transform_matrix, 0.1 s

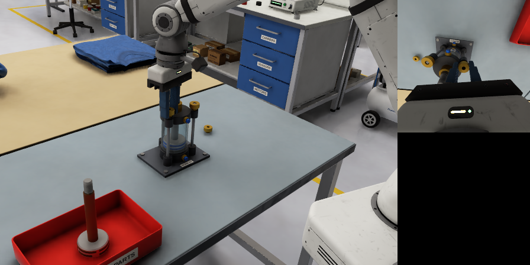R 482 395 168, 0 -1 -100, -51 86 0, 24. Camera -327 716 611, 77 -39 -50, -41 -91 7
matrix: -0.862 -0.506 -0.002 0.482 -0.506 0.862 -0.007 0.395 0.005 -0.005 -1.000 0.168; gripper: 0.024

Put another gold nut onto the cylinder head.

matrix: -0.863 -0.506 -0.003 0.481 -0.506 0.863 -0.006 0.395 0.005 -0.003 -1.000 0.165; gripper: 0.000
